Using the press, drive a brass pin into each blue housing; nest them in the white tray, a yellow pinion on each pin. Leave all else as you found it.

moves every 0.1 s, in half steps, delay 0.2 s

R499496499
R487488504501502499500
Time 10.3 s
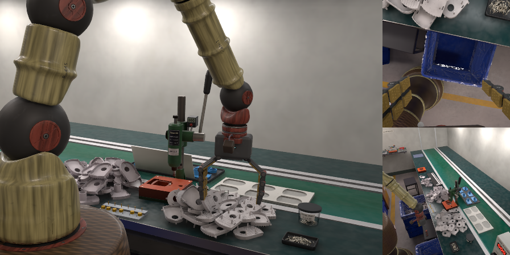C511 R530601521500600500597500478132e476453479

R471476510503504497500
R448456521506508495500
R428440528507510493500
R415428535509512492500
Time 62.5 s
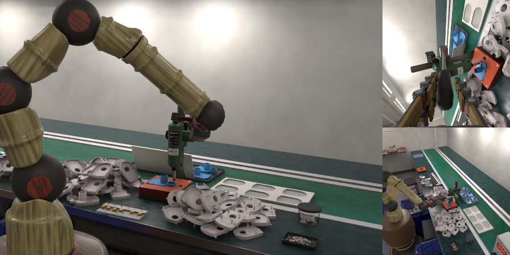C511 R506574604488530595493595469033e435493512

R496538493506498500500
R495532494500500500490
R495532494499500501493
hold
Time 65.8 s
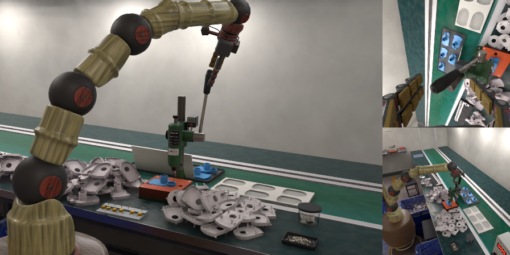C511 R524526652479577561481558421094e460496545

hold
hold
hold
hold
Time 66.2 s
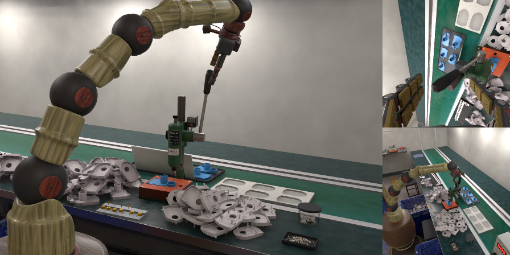C511 R524526653479577560481557420094e460496545

hold
R494500500
hold
hold
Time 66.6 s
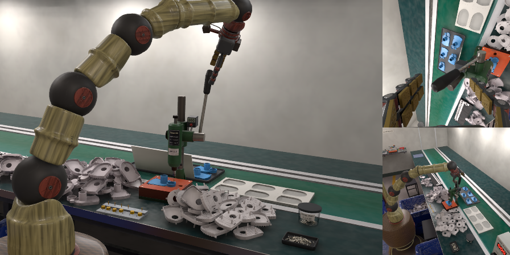C511 R524526653479577561481557420094e460496545

hold
hold
R482490484499500496460
R464484467498498489460
R440478447497496479460
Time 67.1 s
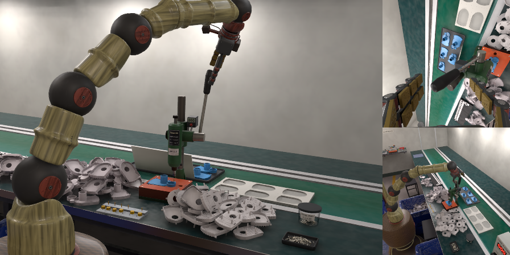C511 R523527652479577560481557420094e459495544

R423488435495494472500
R416510430494492467460
R419536436493490466460
R426558446490490466465
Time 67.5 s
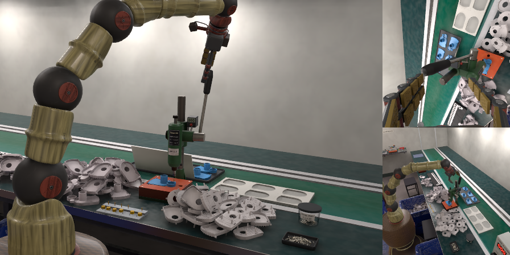C511 R512525642489580559492558419083e439484530

R430570453490490468500
R431576458490490468500
R432578459490490468500
R435580465491490467500
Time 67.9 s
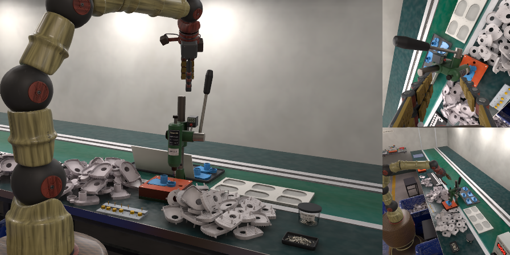C511 R497537632505584554511553416048e421480516

R440586471491488467500
R445592482490488468500
R449596492488488470500
R456598505488490470500
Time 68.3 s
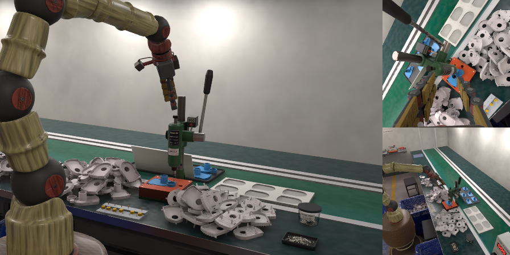C511 R482558625523584549531542414044e411481505

R461600514491490470500
R469598526491490470500
R477598534491490473500
R486596543491492476500
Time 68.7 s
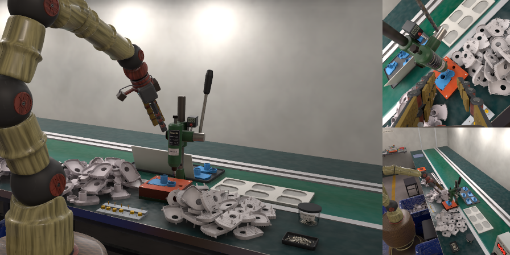C511 R475576628536581546543529414044e412484507

R491596549491494476500
R492594551491494476500
R492594551492494477500
R494584546494496479500
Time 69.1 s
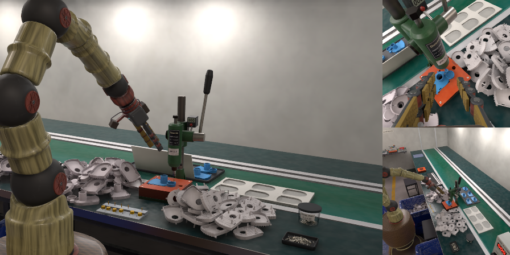C511 R472596637548577542551514415044e415493523

R497574541495498480500
R499552528496498484500
R501534518498498491500
R504512507
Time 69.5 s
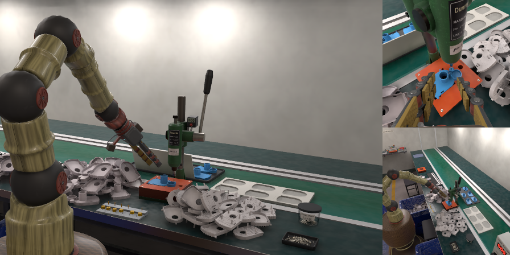C511 R469615648558572539555501416044e416504537

R503502500501500499500
hold
hold
R501496499500500500500
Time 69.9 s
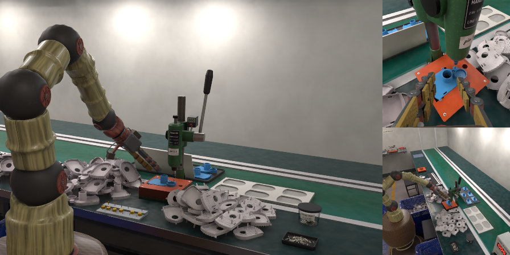C511 R470617649559571539555500416044e416506539

R510504502
R521516508
R529530514
R535536517
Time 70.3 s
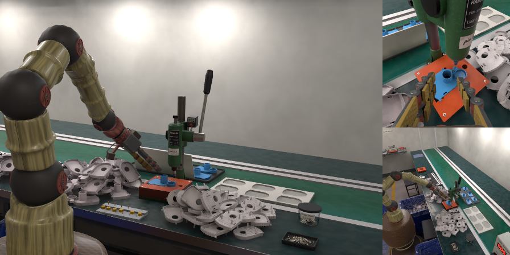C511 R471618649559570539555500416044e416507541

R532532517500498500500
R525526512
R517514506
R507504502
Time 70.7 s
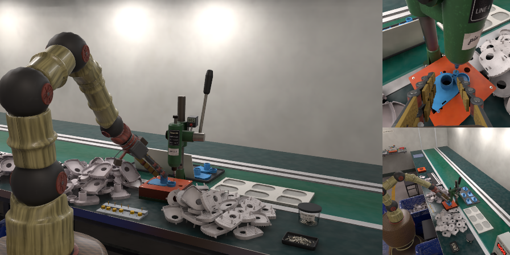C511 R477625653559571539555500417044e419511547

hold
hold
R500496497500500500472
hold
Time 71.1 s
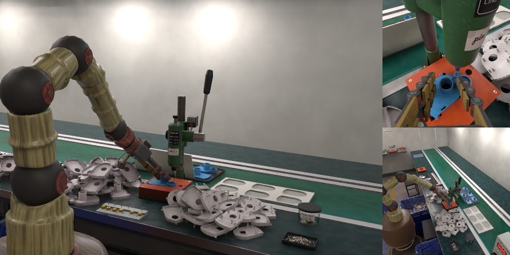C511 R478627654559571539556500417044e420512547

hold
hold
hold
hold
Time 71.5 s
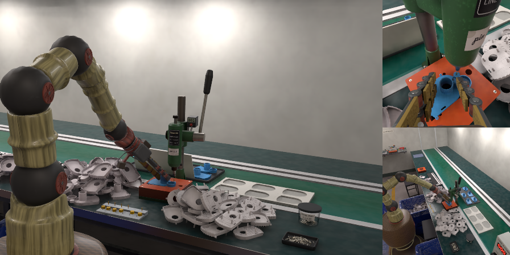C511 R478627654559571539556500417035e420512547

hold
hold
hold
hold
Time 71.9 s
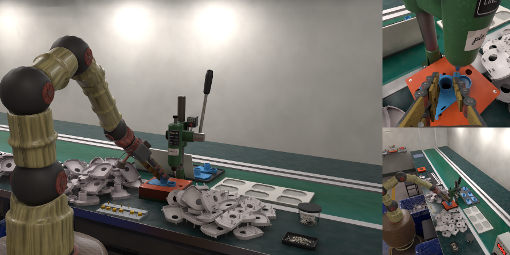C511 R478627654559571539555500417028e420512547

hold
R501496499
R504496499
hold
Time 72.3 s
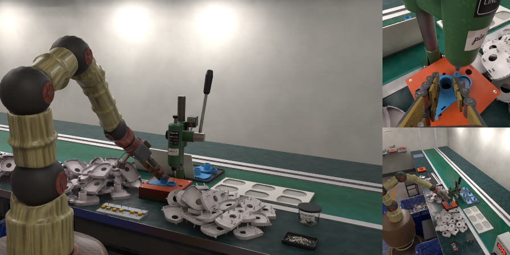C511 R478627654559571539556500417028e420512547

hold
R504488499499500501500
R503480497497500503500
R490474490
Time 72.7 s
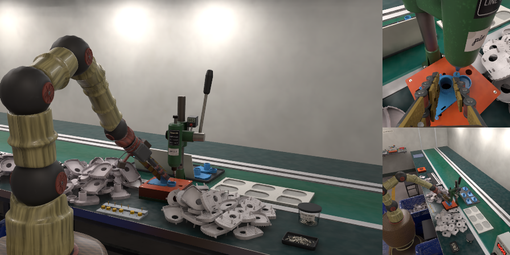C511 R479626654558571539556500417028e420511548

R473476476
R455468457500498497500
R446456441502494496500
R452452425503488497500
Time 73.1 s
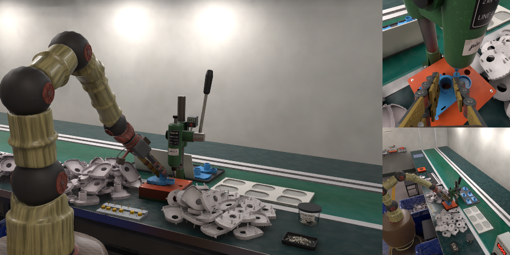C511 R475623651558572538556499417028e418508542

R460464412501482499500
R467496408499480501500
R469530414499482501500
R477560434499486501500
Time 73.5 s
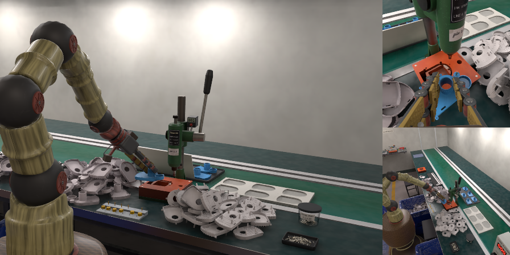C511 R465615636555570545564499423028e413502521

R485574457500490500500
R494574479
R498564491e506530527
R499544496e507512534
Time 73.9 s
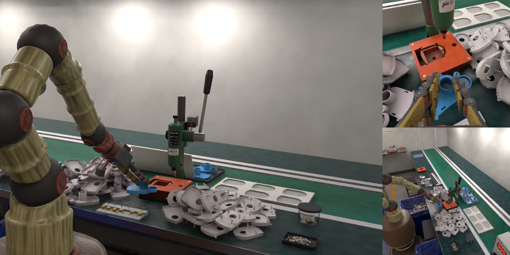C511 R461627625551570550570499429028e412510515

R500528497e505506526
R500514494e502506511
Re501504504
hold
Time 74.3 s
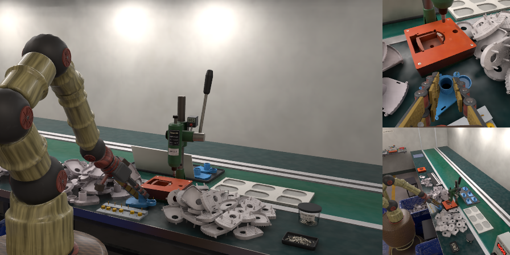C511 R461637625551570550570499429028e413512519

hold
R501498499499500501511
hold
R501498499500500500500
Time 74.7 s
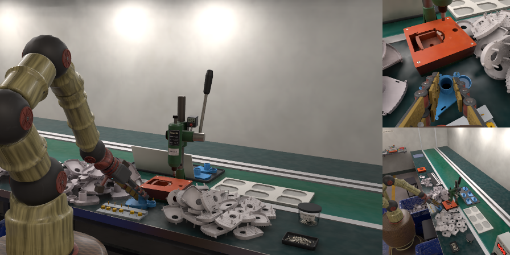C511 R461637624551570550571499429028e413512519

hold
R500496497
hold
hold
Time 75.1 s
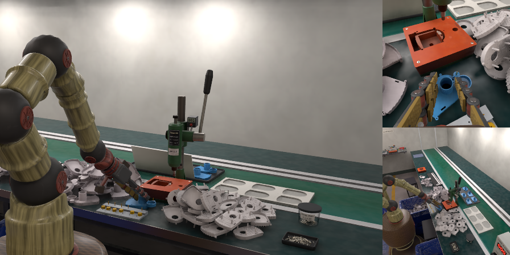C511 R461637624551570550571499429039e413512519

hold
R492482491
R487464480497502500479
R496446460492510497500
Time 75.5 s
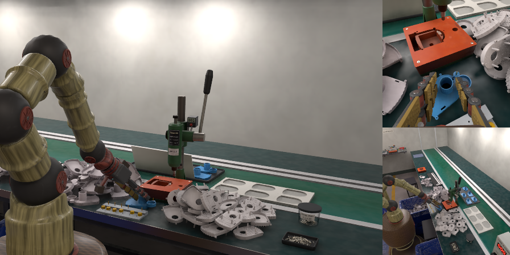C511 R460636624551570550571499429039e413512519

R514440444483518494500
R537440431474528489500
R555444422465536486500
R566448418460538486500
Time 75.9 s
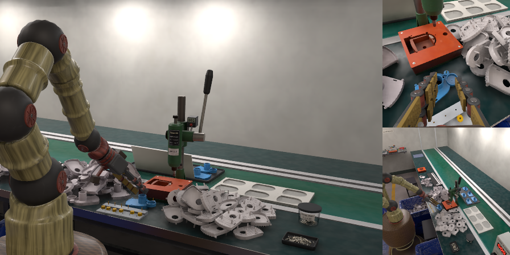C511 R462625614558572537563489423030e412500516

R564448416458538490500
R557448414455534495500
R541456418450524505500
R505484446454504524500
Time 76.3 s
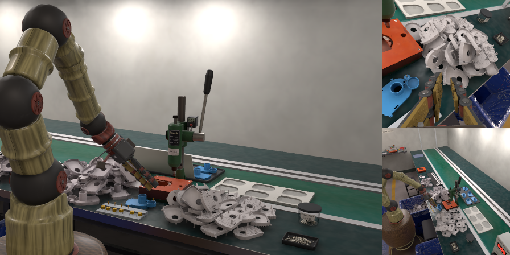C511 R474615598568574501542463417018e414493522

R467514479466484543500
R439536508478470553500
R427548521489466556500
R426558535502462555500
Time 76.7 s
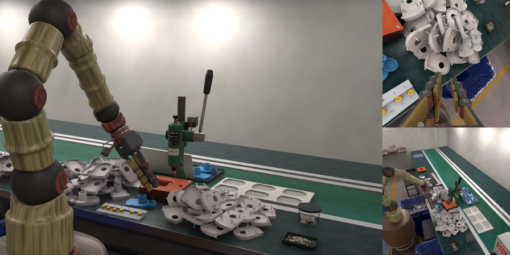C511 R470616592549586486558456431018e416489525

R435562541516462553500
R455554539532466541500
R476544533540474528500
R492526524536482516500
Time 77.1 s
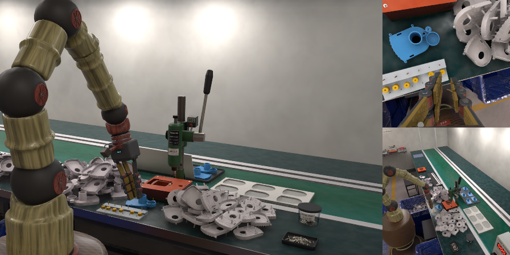C511 R456629601517598506585488449018e418488527

R499516514525490507500
R501506507515496502500
hold
hold
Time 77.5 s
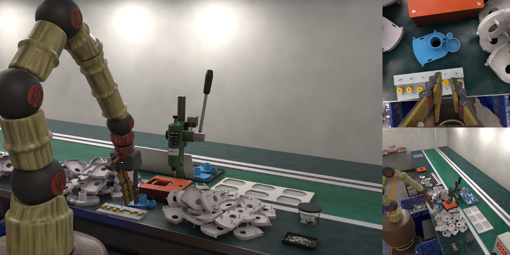C511 R456633604512597522589500454018e419489524

hold
R502508496500506500500
R502518496500514500500
R502524496500514500500
R503522497500508500500
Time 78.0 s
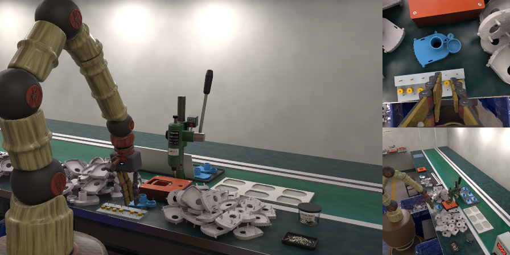C511 R456634604512597522587500451018e420490525

R502518496
R502516496
hold
hold
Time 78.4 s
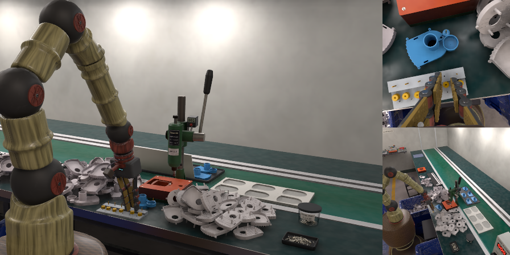C511 R456639603514597521585500447018e421491528

hold
hold
R499498499501500499483
hold
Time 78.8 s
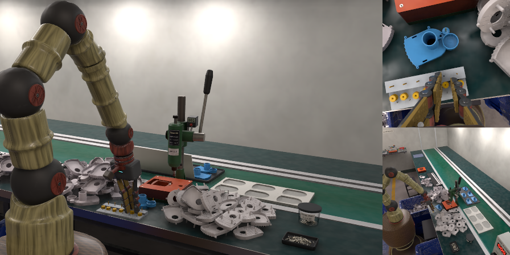C511 R456640603514597521585500447018e421491529

hold
hold
hold
hold
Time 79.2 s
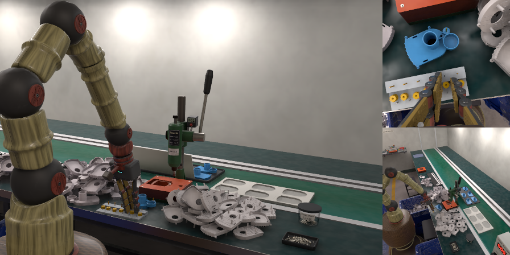C511 R456640603514597522585500447013e421492528

hold
hold
hold
hold
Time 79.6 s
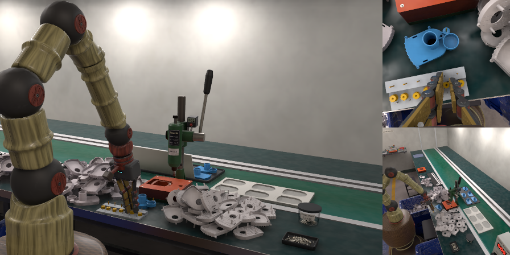C511 R456640603514597522585500447012e421492528

R501474499
R504452502500504500500
R515442516499522501500
R526454531497544503500
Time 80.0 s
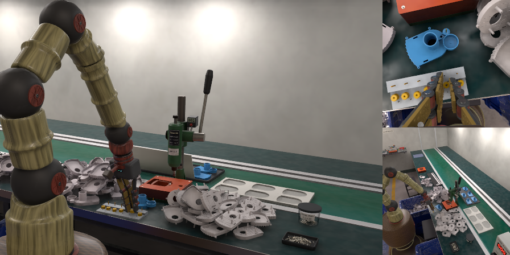C511 R456635604514596522584500446012e419490525

R535470549497560503500
R540488555497568503500
R543496558500572500500
R542498557500572497500
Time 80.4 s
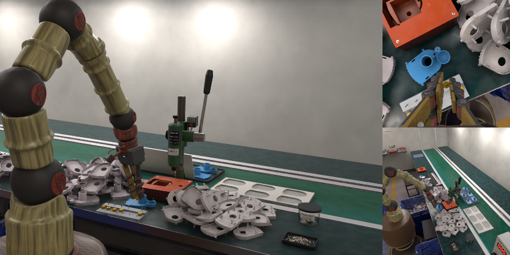C511 R462629612519597513559500419012e421491532

R539496551502566496500
R534498545503558494500
R526504531503542494500
R515510519503524497500
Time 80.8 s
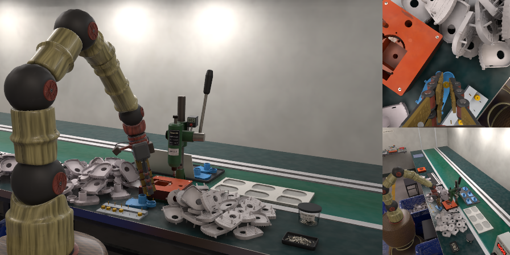C511 R470630624524597503516499401012e425496545

R507508507503510497500
R503502500501504499500
hold
hold
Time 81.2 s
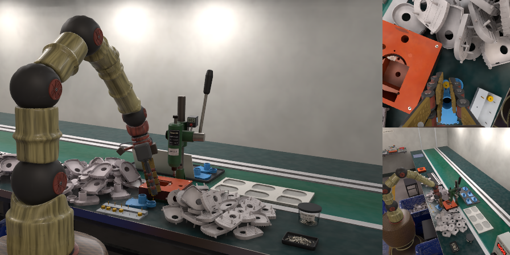C511 R472632626526596501504500400012e426499549

hold
R500504500
R500510500
R500512500
R501510499
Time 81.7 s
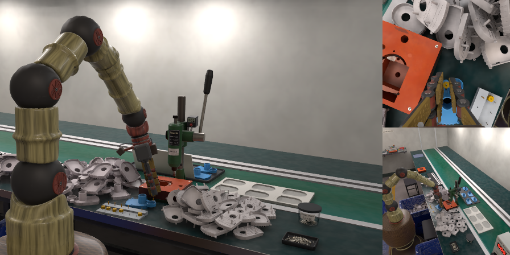C511 R472633627526597501504500400012e427499550

R500506497
R500504497
R500502497
hold
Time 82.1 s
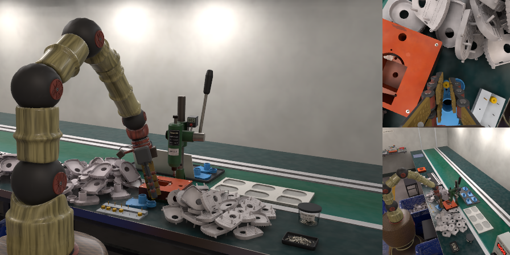C511 R472635627526597501504500400012e427500551

hold
R501496499
hold
R501500499
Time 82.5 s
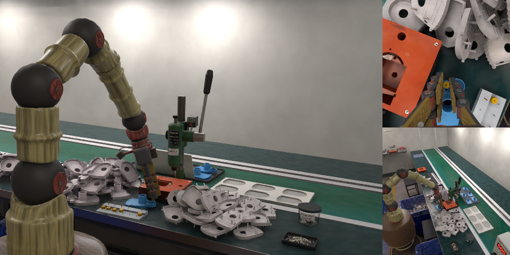C511 R472635627526597501504500400012e427500551

R500506497
R500508497501500501510
R500504497501500501506
hold
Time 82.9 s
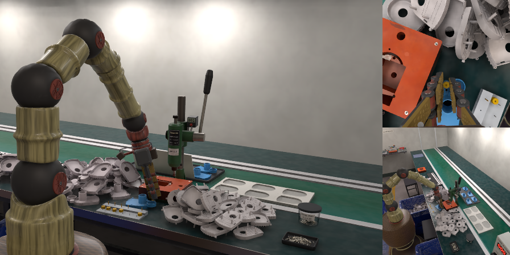C511 R472637627526597501504500400012e427501552

hold
hold
hold
hold
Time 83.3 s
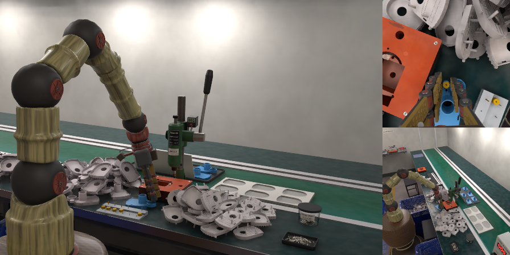C511 R472637627525597501504500400018e428501552

hold
R501480499
R500466497501498499527
R492460491510486502500
R480470481520472504500
R473478473528458504500
R469488472533448500500
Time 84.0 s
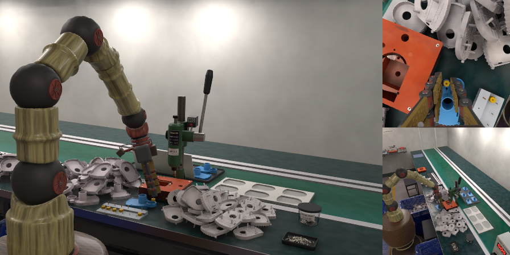C511 R471632626525597507511504401018e425496544

R473492476530446491500
R477494481527450486500
R482494487523454478500
R489494485521458473500
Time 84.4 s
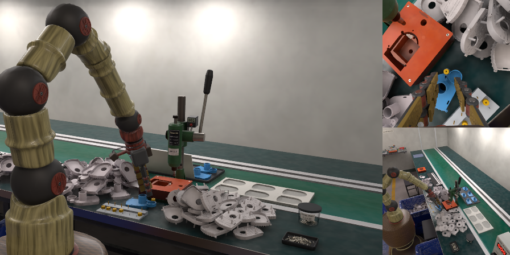C511 R465629621521590538548524416045e421492529

R489494485520458468500
R486492485515460467500
R485492484513462467500e473540438
R484492482511462468500e483520461
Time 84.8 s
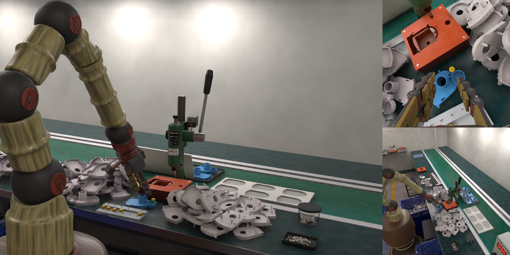C511 R462629618525579556575521437045e416495517

R484496480508460468500e491506476
R485496484505466470500
R488492487504476478500
R492492491502486487500
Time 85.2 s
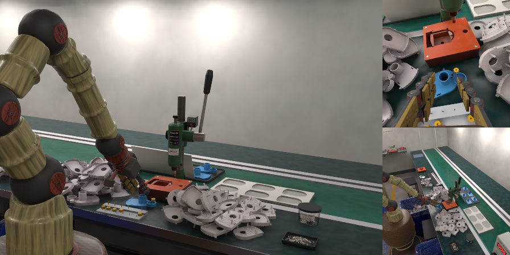C511 R459628616526571566590507458045e413499509

R497498494502494496500
hold
hold
R500496497500500500500
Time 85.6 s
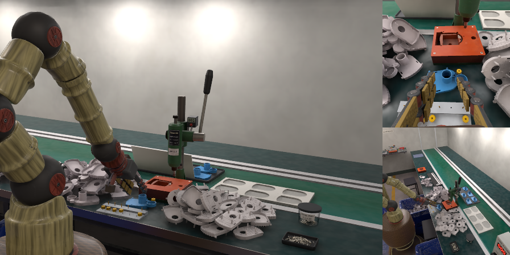C511 R458627614526567570594500466045e412500507

hold
R503498500
R508510512
R512522525
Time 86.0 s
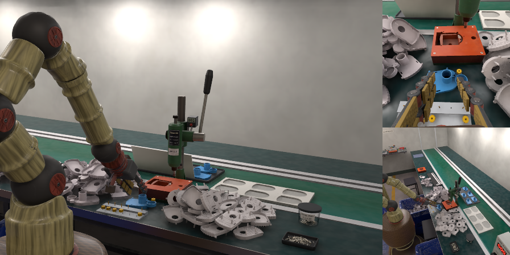C511 R458627614526567569594500466045e412500507

R514532533500498500500
R514532536
R513526529
R509518522
